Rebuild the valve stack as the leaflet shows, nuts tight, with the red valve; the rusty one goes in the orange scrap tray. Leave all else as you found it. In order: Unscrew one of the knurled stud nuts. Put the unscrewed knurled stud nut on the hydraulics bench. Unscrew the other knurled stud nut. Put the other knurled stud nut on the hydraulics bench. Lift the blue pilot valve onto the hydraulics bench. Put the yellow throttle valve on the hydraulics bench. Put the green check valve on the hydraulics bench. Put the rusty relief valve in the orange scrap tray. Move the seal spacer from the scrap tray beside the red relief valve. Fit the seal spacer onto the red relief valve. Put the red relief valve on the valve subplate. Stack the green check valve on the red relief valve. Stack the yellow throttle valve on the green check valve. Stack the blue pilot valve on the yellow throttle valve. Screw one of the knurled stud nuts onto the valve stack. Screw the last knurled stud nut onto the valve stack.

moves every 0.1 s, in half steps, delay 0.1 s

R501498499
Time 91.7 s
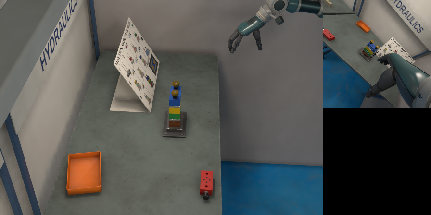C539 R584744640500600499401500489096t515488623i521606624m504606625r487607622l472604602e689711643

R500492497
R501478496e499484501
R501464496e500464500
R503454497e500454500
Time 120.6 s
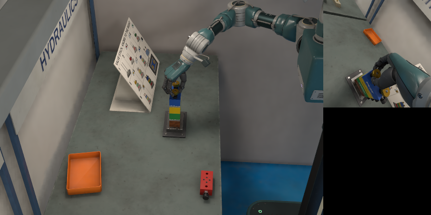C539 R512778615500600500409500458022t515528624i524564625m506566625r491540560l479539554e585730693

hold
R501496499r500501498l500501498
R501494499
R501492499
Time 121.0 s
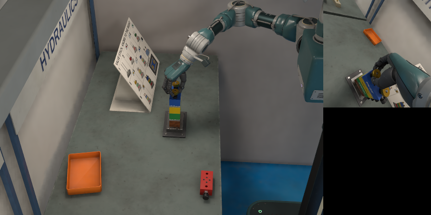C539 R512778615500600500409500458022t515528624i524564625m506565625r491541558l479540552e585730693

R503492497t500514496r499501499l500501499
R503490497
R503480497
R504464496r500501499l500501499
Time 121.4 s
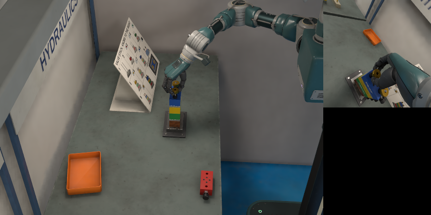C539 R512776615500600500409500458022t515528624i524563625m506566625r490541557l478541551e585729693

R505444491
R509440478500502500500t501515496i499492498r500502499
R516462455500506500500t501517495m500491497
R523498435500508500500t501519494i498491497m500490497e473490471
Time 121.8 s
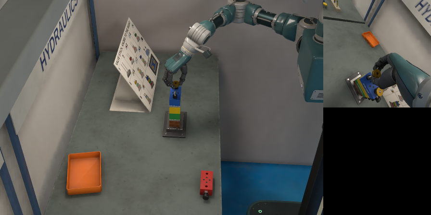C539 R513766613499600500409500459022t515528624i524563625m506566625r490543556l478542551e584726692

R528538423500512500500t502520493i498491497m500489496e466508460
R528566423500514500500e466532454
R528582423500514500500e466544448
R527584425500514500500
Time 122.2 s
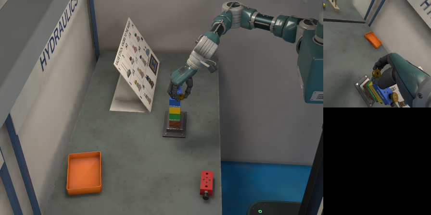C539 R518775598500600500406500467021t514528624i524562625m506566625r490543556l478542551e577728684

R528586426501514501500
R528584426501514501500
R528586426500514500500
R525586426500512500500
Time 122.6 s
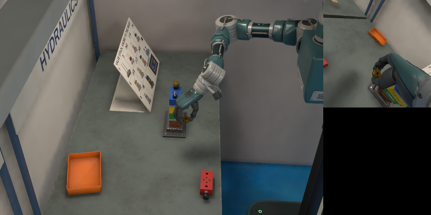C539 R524795581500600500402500478021t515529624i524562625m506566625r490543556l478542550e570741668

R525586426500512500500e487556424
R526584432500512500500e491550425
R522578445501510501500e499548438
R515574462501508501500e506546454
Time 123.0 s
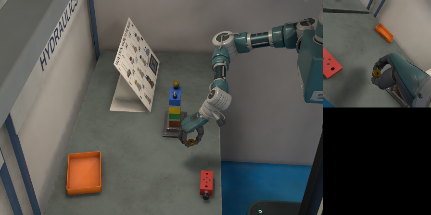C539 R528810569500600500401500485021t515529624i524562625m506566625r490543556l478542550e568749657

R507574483e511542475
R504570496e512536487
R503556500e511526494
R501534499e507516495
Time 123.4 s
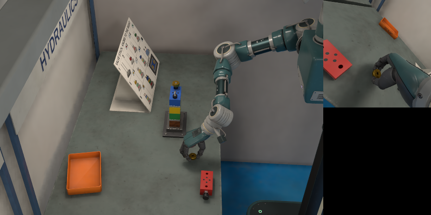C539 R529826566500600501401500488021t515529624i524562625m506566625r490543556l478542550e570759650

R501516499e504508498
Re501502501
hold
hold
R501500499500500500500
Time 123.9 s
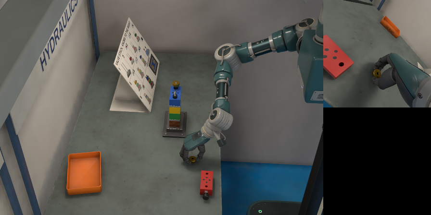C539 R529828566499600501401499488021t515528624i524562625m506566625r490543556l478542550e570760649

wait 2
Rt501512497i499495498m500493497
Rt500502500i500499500m500499500
Rt500499500i500501500m500501500
R501498499t500499500i500502500m500502500
Rt500499500i500502500m500502500
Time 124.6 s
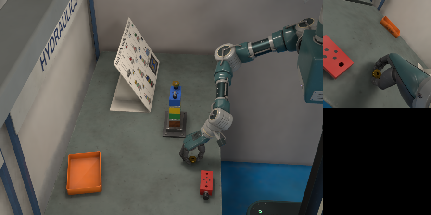C539 R529828566500600501401500488025t514526624i524564625m506568625r490543556l478542550e570760649

R501496499t500498500i500503500m500502500
R503486497t500493500i500509500m500507500r500498502l500499502
R501472499t501491500i500511500m500508500r500499504l500499503
R501450501t501494500r500498507l501498506
R499432510500504500500i499504500l500499503e488466516
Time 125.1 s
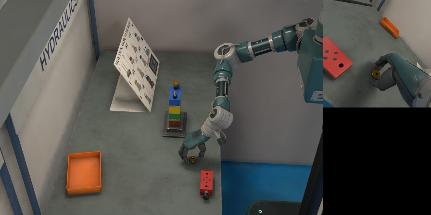C539 R529825566499600500401499488038t515520624i524572625m506574625r490542558l478541552e570759650

R496418529500512500500r500500504e489458528
R490412547500520500500r500500502l500500502e492456539
R487408560500524500500r500500502e497458543
R486408565500526500500e498454544
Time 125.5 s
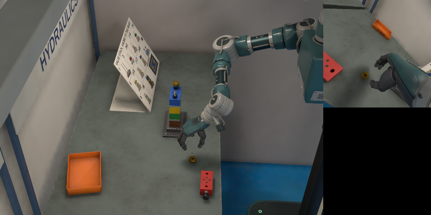C539 R527807573499600500400499497044t515517624i523576625m506576625r490541564l478540557e568749658

R486408565500526500500m501500500r500500502l500500502e500452540
R487408563501526499500r500499501
R487408563501526499500l501500501
R487408563501526499500l501499501
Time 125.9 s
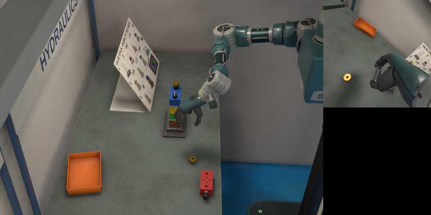C539 R524791585499600500401499513044t515517624i523576625m506576625r490541566l478540559e568742664

R486408565501526501500
R486410565501526501500e508450534
R485426575500526500500
R480446586500528500500
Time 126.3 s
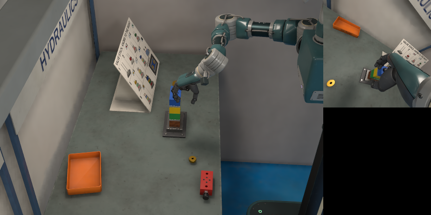C539 R521773599499600500405499531044t515517624i523576625m507576625r490540566l479539560e570733671

R478476598501528499500
R477500602501528499500
R479516596500524500500e534504549
R482524583501522501500e529506539
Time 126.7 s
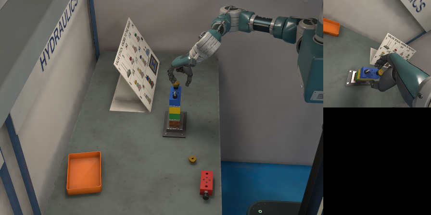C539 R516767621500600500414500551044t515517624i523576625m507576625r490540566l479539560e577731684

R489538555e523512528
R496554523
R499552504
R501538499500502500500
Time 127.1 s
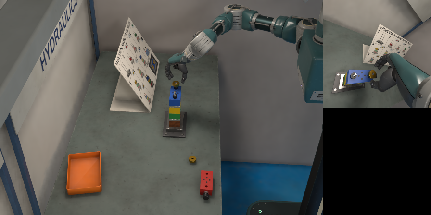C539 R514775631500600500418499557044t515517624i523576625m507576625r490540566l479539560e580734687

R501520499
hold
R503500497
hold
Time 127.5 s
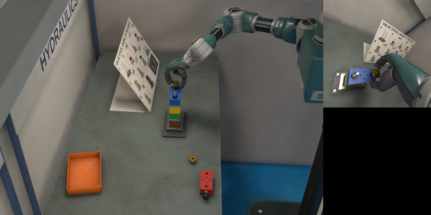C539 R513779631500600500419500558044t515517624i523576625m507576625r490540566l479539560e580736687

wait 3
Rt500505500i500496500m500495500
R501500499
Ri500496500m500495500
Rt500503500i500496500m500495500
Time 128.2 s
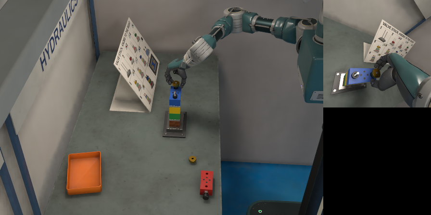C539 R513779631500600500419500558035t515522624i523572625m507572625r490540566l479539560e580736687

Rt500503500i500496500m500495500
Rt500503500i500496500m500495500
Rt500504500i500496500m500494500
Rt500504500i500496500m500500499
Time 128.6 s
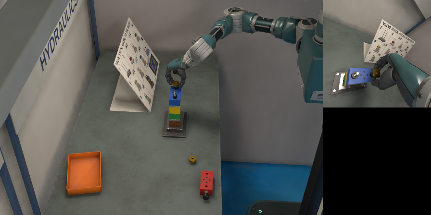C539 R513779632500600500419500558027t515525624i523567625m507567626r490540566l479539560e580736687

Rt500504500i500496500
Rt499500500i500501500m500498499
R503498497t501514496i499493498m499489497r500501499l500500499
R503498497500494500500t502526491i498487496m499484495r500500497l500500497
R503498497500470500500t503528490i498485496m499484494l501500497
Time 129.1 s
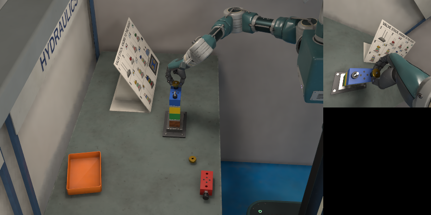C539 R513779631500600500418500557022t516529624i523565625m506566625r490540565l479539558e581736687

R503498497500444500500t503528489i498486495m499484493r500500497
R503498497500430500500t502529489i498486495m499483493r500500497l501501497e541492544
R503498497500426500500t502531487i498484494r500500497
R503498497500426500500t502534485i498482494m500481492r500500497l500500498
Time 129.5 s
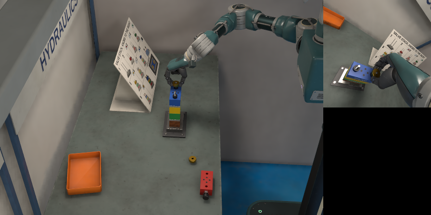C539 R513779632500600501403500523021t517529624i523565625m505565625r490540561l479540555e586735693

R503498497499426501500t503538482i498480493m500480491r500500497l500500498
R503498497499426501500l500500498e531488528
R501498496499430501500r500501498l500501498
R501498496500454500500
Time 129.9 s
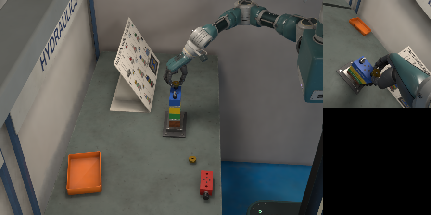C539 R513779632500600500404500472020t516529624i524564625m505564625r491540558l479540553e593733700

hold
Rr499501499l500501499
hold
Rt502530488i497486495m501485494
R503496497t500511497i499495498m501495498r501500500
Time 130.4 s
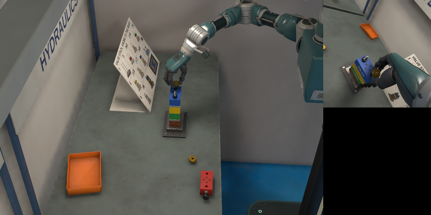C539 R513779632500600500409500458020t515529624i523564625m505564625r490541557l478541551e595732701

Rt500499500i500501500m499500500r501499501l500499501
Rt500499500m499501500
Rt500499500i500502500m499501500
Rt501499499i500502500m500502499
R502498504t501495499i500505500m500505499r500500501l501500501
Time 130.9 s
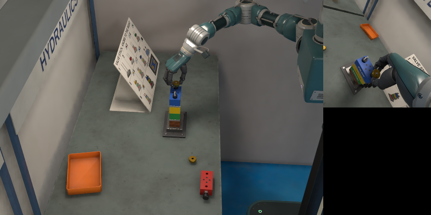C539 R513779631500600500409500458025t515526624i524565625m504566626r491540558l478541552e595732701

R508498534t500490500i500511500m501512499r499500503l501498503
R513500557t500492500i500509500m502509500r499499504l501499505
R524502527m502504500r499500506
R534502471t500499500r500501504l500499503
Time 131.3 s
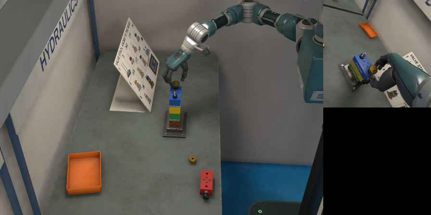C539 R515779639499600500409500459046t515517624i524578625m505577625r490540561l479539556e600732705

R540500434r500501503l500500502
R538500421i501491500r500500502l500500502
R495500434i501488500
R443500455i500496500m502490499
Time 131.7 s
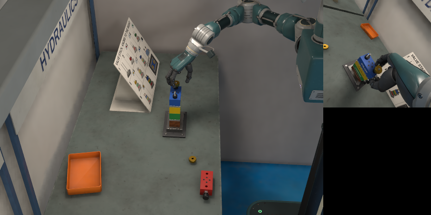C539 R520779628499600500409500459048t515517624i523577625m506581626r490540565l479539559e595733701

R429500496i500501500m500497500e458500466
R451502529e491496492
R469500544m500501500e507496507
R479498548t493503500e513498512
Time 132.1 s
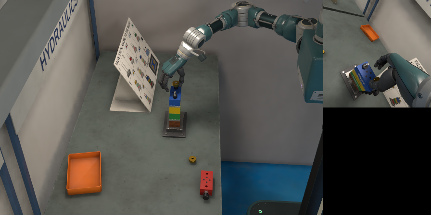C539 R509779628500600500409500458048t524513624i524576625m506576625r490540566l479539559e590733697

R515498561t490507500e542498534
R553498563t486513500e567494551
R569500516t495507500e552496538
R556496461t499501500e513500509
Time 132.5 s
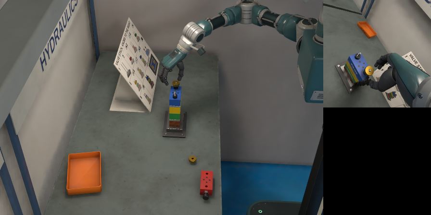C539 R513779640500600500409500459043t514518624i524576625m507576625r490540566l479539559e600732705

R541498429t502499500e485504490
R534500416t502498500i503494500e476504484
R496500429i502488500
R446500455m501491499
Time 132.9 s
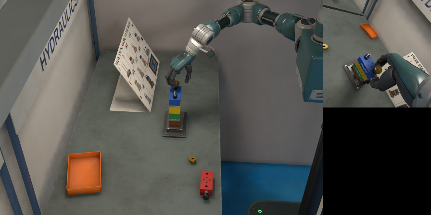C539 R519779630499600500409499460049t514518624i523579626m506584626r490540566l479539559e597732703

R429500499i500499500m500497500
R449502530i500501500m500499500
R469498544m500501500
R478498550
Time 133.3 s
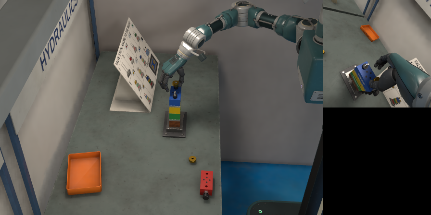C539 R509779627500600500409500458046t521515625i524575626m506575625r490540566l479539559e590733697

R514498563t490506500
R553498563t489513500
R570500514t495507499
R556496461t498501500e513496509
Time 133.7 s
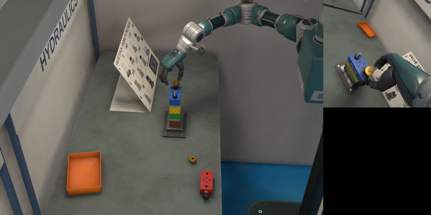C539 R511779639500600500409500459045t516516625i524576626m507577625r490540566l479539559e598733703

R541498429t500499500e485498490
R536500417i502494499e476500484
R496500432i501488499
R445498457i500496500m501491499
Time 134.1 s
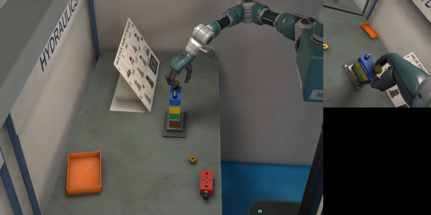C539 R519779630499600500409499459049t514518624i524579626m506584626r490540566l479539559e597732703

R429498499i501500500m500497500
R449502530i500501500m500499500
R469500544i500501500m500501500
R478498550
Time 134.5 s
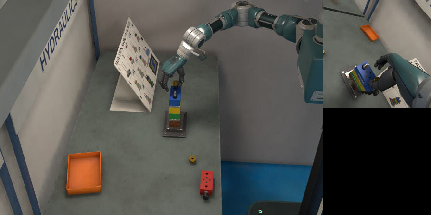C539 R509779628500600500409500458047t524514625i524576625m506576625r490540566l479539559e590733697

R515500561t490506500
R553500563t486513499
R570500514t495507499
R556494461t499501500e513496509
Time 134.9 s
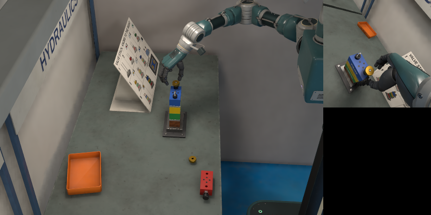C539 R511779639500600500409500459045t515517625i524576625m506577625r490540566l479539559e598733703

R541496429e485498490
R536498417i502494499e476500484
R494500431t501499500i502488500e459502471
R445500457m501491499
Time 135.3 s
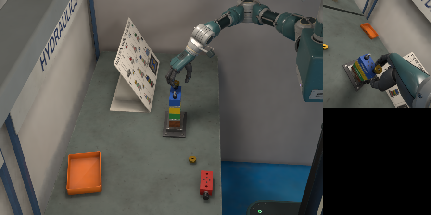C539 R519778630499600500409499459049t514518624i523579625m505584626r490540566l479539559e597732703

R429500499i500499500m500497500
R449500530i500501500m500499500
R469498544
R479498548t493503500i500501500m500501500
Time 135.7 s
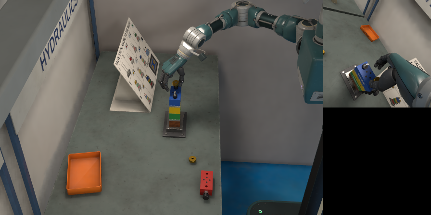C539 R509778628500600500409500458047t524514625i524575625m506576625r490540566l479539559e590733697

R515498561t490506500
R553498563t488513499
R569498516t495507499
R556496461t499501500
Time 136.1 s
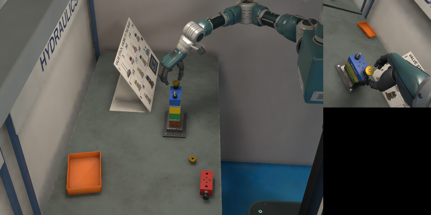C539 R511779639500600500409500459045t516517624i524576625m506577625r490540566l479539559e598733703

R541498429
R543500418i502494500
R538500445t501499500i501488500
Ri500496500m501490499
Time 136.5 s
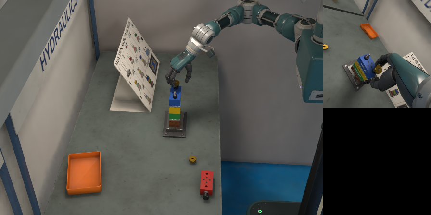C539 R520778628499600500409500459047t514518624i523577626m506582626r490540566l479539559e597733703

R504500501i500499500m500497500
R497502500i500501500
R490502494e494492498
R458500481m500501500
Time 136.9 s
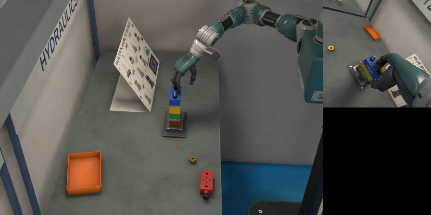C539 R522778628500600500409500459043t515517624i523575626m506576625r490540566l479539559e597734703

R426498475
R430500494
R455498527
R473496546
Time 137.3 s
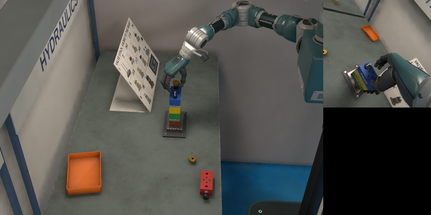C539 R510779625500600500409500458044t515517624i524576626m506576625r490540566l479539559e589733697

R479496551t493503500
R514498563t490505500
R552498565t488512500
R570500517t494508499
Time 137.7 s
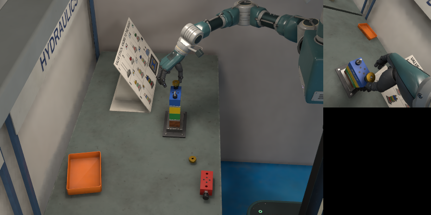C539 R509778637500600500409500459047t517515625i524576626m506576625r490540566l479539559e597733703

R557496462t498502500
R541496429t500499500e485500490
R536498417e476498484
R494500431i502488499
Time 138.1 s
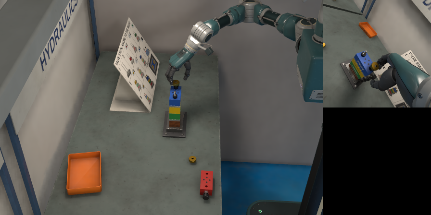C539 R517778635499600500408499460050t514518624i522586626m505580626r490540566l479539559e599733704

R446500458m501491499
R429500499i500499500m500498500
R449502530i500501501
R469498544
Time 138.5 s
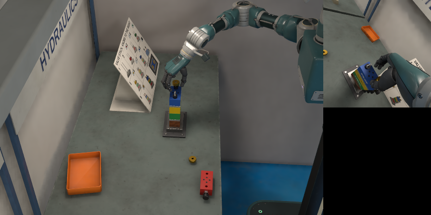C539 R510778626500600500409500459045t518516625i524575625m506576625r490540566l479539559e590733697

R478498550i500501500
R515498561t490506500
R553498563t486513499
R569500516e552494538
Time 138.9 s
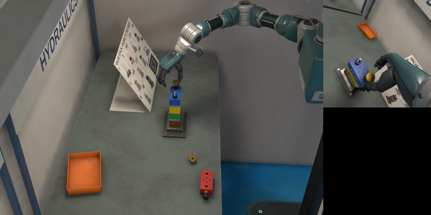C539 R510778637500600500409500459046t517515625i524576626m506576626r490540566l479539559e598733703

R556496461t499501500e513496509
R541498429e485500490
R536500417i502493500e476502484
R494500431t501499500i501488499
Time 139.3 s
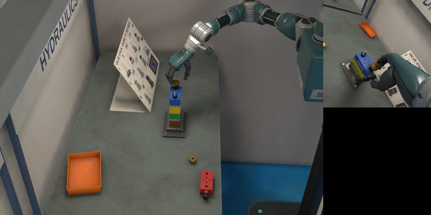C539 R517778635499600500408499460050t514518624i523586626m505580626r490540566l479539559e599732704

R444498458i500496500m501492499
R429500499i501500500
R451502531i500501500m500500499
R470498546i500501500
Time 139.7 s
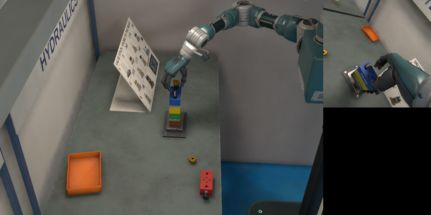C539 R511778625500600500409500459043t515517624i524575625m506576626r490540566l479539559e590733697

R479498548t494504500m500501500
R513498554t492511499
R557500550t496511499
R573498511t500502500
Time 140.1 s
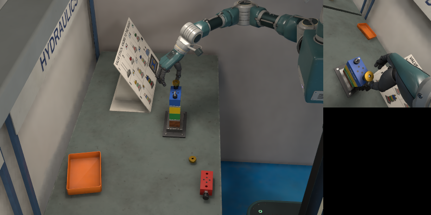C539 R509778637500600500409500459044t514517624i524576625m506577625r490540566l479539559e597733703

R559496464e515496510
R540498434e487498491
R534502426t501499500i501490499e479498487
R491502438i500489499m501493499e457508467
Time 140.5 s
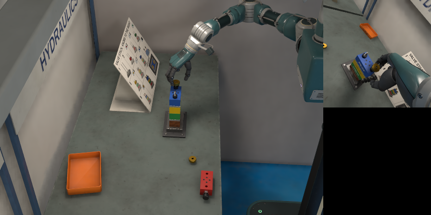C539 R518777633499600500409499459050t514518624i524584626m505583626r490540566l479539559e598732704

R441500461i500498500m500491499e443506455
R429500496m500498500
R451500529i500502500
R469498544i500501500m500501500
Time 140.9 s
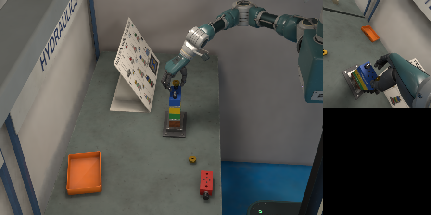C539 R510778626500600500409500459044t517516624i524575625m506575625r490540566l479539559e590733697

R478498550t494503500
R513498557t490510499
R557500553t494513499
R574498512t499504500
